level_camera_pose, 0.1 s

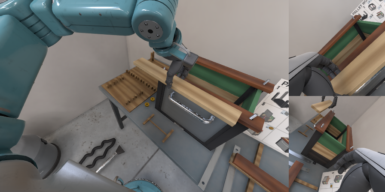R 576 220 37, 0 100 0, -50 0 87, 60, tips 15 9 125, 23 84 125, 6 84 125. L 105 237 279, 0 100 -1, -73 0 -68, 47, tips 16 -16 124, 24 -78 125, 7 -78 125. Base. Head 20 49. Camera 559, 0 75 66, 100 0 0
R644555259500600500450500587060t500500500i500500500m500500500 L526559320500600499427500432047t500500500i500500500m500500500 B500500500 E500500

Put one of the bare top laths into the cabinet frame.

L539556323500600500427500431032t501484497i499509498m500508498 E499500
